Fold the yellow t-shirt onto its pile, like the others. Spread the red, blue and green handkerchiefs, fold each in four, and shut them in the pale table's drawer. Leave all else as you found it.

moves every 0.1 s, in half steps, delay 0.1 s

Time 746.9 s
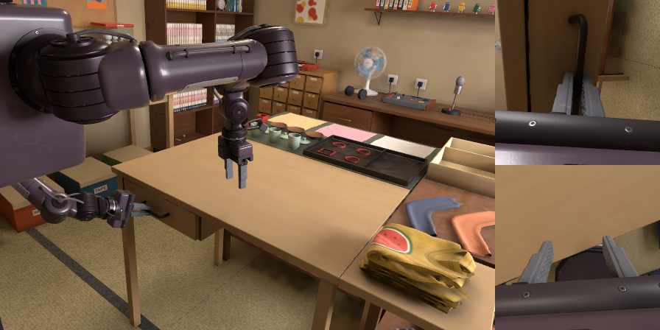C523 R500610481507600505556500417060e512514411 L429655511568537563478593470010e323583473

hold
hold
hold
L500502500500500500518
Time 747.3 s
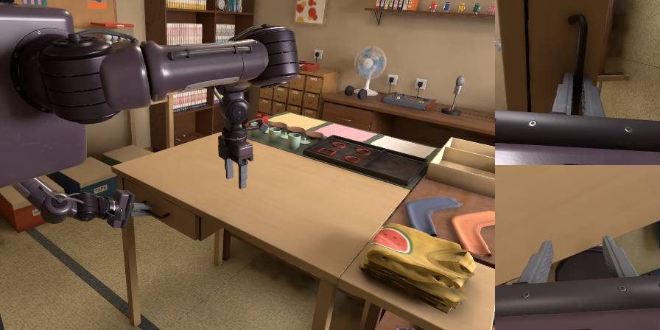C523 R500610481507600505556500417060e512514411 L429655511568537563478593470010e323583473

hold
hold
hold
hold
hold
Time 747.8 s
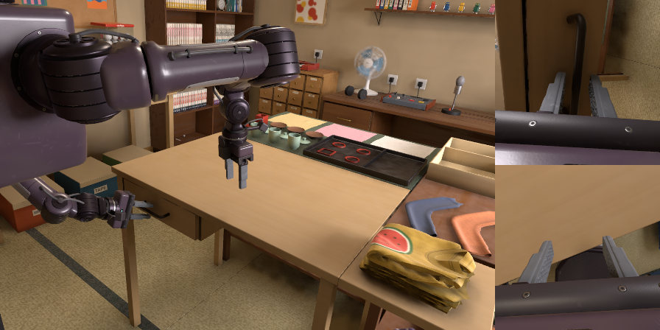C523 R500610481507600505556500417060e512514411 L429655511568537563478593469028e323583473

hold
L498498499
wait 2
L496496495
L489494488
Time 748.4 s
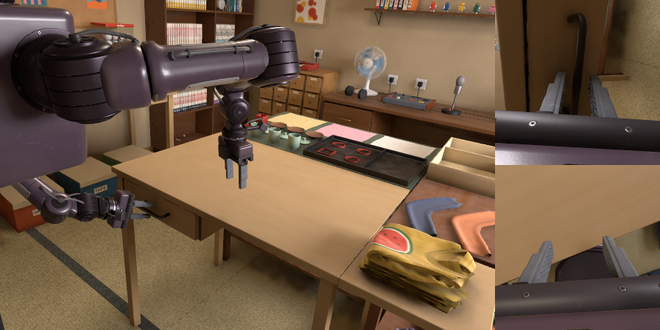C523 R500610481507600505556500417060e512514411 L429655511568537563478593469028e323583473

L481492481
L478488479
L476488478
L476486478
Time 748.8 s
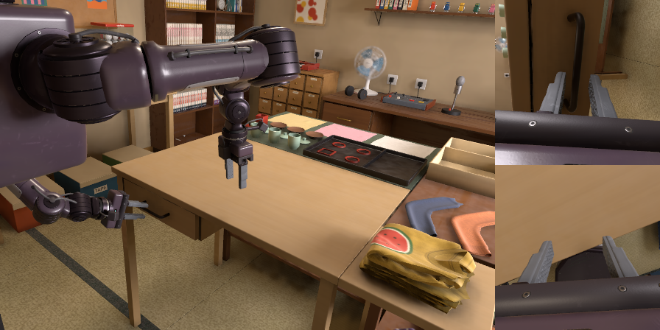C523 R500610481507600505556500417060e512514411 L424653507568537563478593469028e319581472

L476484478
L475482479499500502500
L475480479496502502500
L475478479496502502500
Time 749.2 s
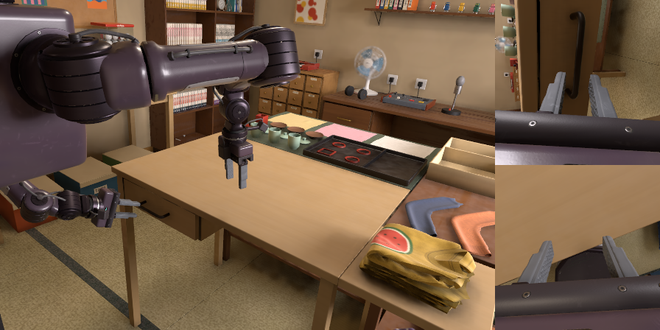C523 R500610481507600505556500417060e512514411 L419649502568539562477592468028e313577472

L475474479496502502500
L475472479496502502500
L474470481496502502512
L474470481493502503500
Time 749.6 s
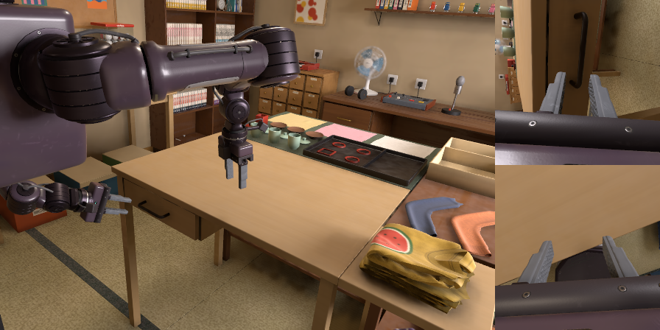C523 R500610481507600505556500417060e512514411 L413643498568542559474590465028e307571474

L476468482493502503522
L478466483496502502500
L478466483496502502513
L478464486496502502500
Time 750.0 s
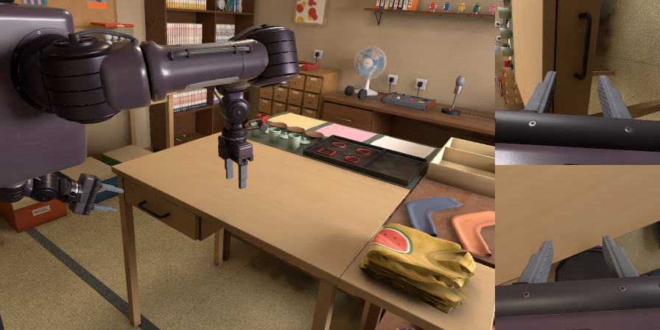C523 R500610481507600505556500417060e512514411 L408636494568547556472588462060e302563477

L482464488496502502510
L483466489496502502500
L485466490496502502510
L485468493497502501500
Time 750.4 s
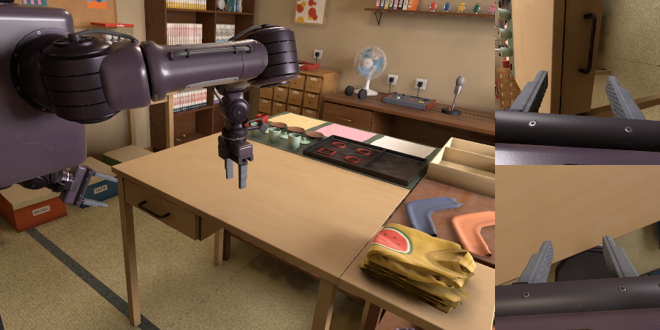C523 R500610481507600505556500417060e512514411 L404628492568550554469586459081e298555479

L487470494497500501500
L488472492497500501500
L492478495497502501500
hold
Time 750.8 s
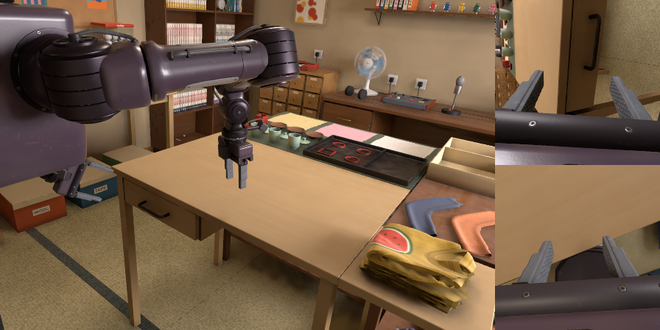C523 R500610481507600505556500417060e512514411 L401623491568551552468585457080e296548482

hold
hold
hold
L499498497
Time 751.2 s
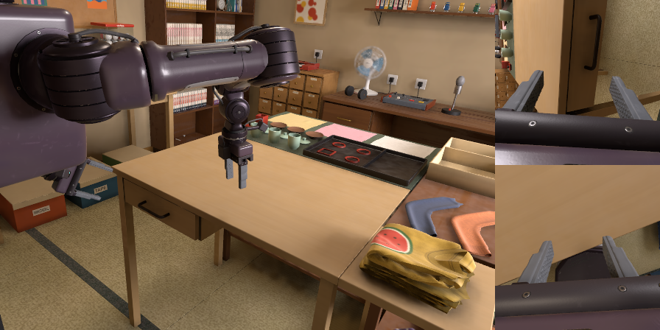C523 R500610481507600505556500417060e512514411 L401622492568551552468585457080e296547482

hold
hold
hold
hold
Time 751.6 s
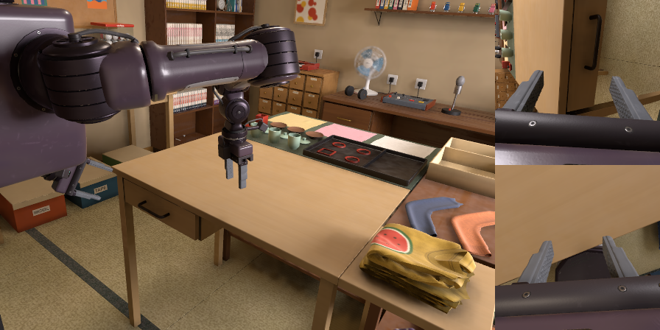C523 R500610481507600505556500417060e512514411 L401622491568551552468585457080e296547482

done
